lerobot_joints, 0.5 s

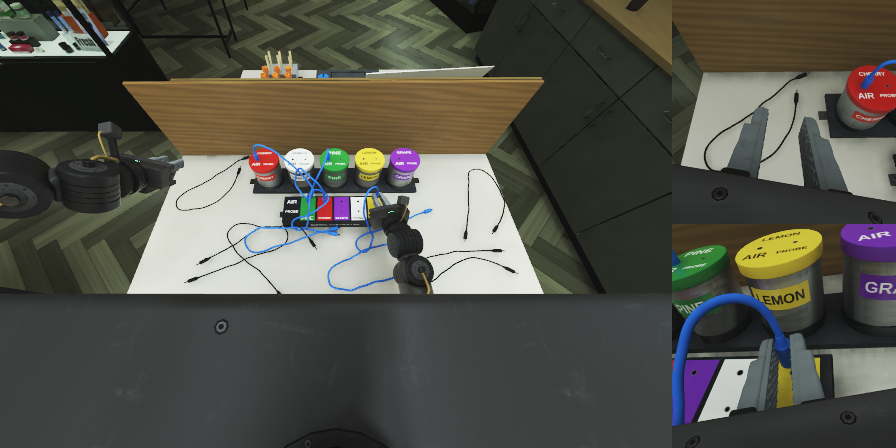R joints -11 -7 -5 108 -7 -28 172, 532 -138 88, 92 21 -32, 22 -97 0, 12. L joints 66 82 -82 132 -30 -46 -82, 516 421 270, 81 0 -59, -14 -97 -18, 28. Torso joints 833. Base. Head 0 63. Camera 114 0 708, 46 0 -89, 0 -100 0
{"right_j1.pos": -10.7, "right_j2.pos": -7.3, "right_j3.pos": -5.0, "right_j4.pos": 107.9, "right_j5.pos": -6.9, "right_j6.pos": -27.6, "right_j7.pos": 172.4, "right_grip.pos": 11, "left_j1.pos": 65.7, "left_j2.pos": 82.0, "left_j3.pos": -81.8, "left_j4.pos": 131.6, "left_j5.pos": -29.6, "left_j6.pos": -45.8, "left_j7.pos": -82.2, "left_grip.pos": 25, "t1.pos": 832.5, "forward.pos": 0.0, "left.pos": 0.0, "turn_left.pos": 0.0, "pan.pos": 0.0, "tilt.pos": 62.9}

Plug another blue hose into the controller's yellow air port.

{"right_j1.pos": -10.5, "right_j2.pos": -7.2, "right_j3.pos": -4.9, "right_j4.pos": 106.5, "right_j5.pos": -7.2, "right_j6.pos": -25.2, "right_j7.pos": 172.6, "right_grip.pos": 0, "left_j1.pos": 65.7, "left_j2.pos": 82.0, "left_j3.pos": -81.8, "left_j4.pos": 131.6, "left_j5.pos": -29.6, "left_j6.pos": -45.8, "left_j7.pos": -82.2, "left_grip.pos": 25, "t1.pos": 832.5, "forward.pos": 0.0, "left.pos": 0.0, "turn_left.pos": 0.0, "pan.pos": 0.0, "tilt.pos": 62.8}
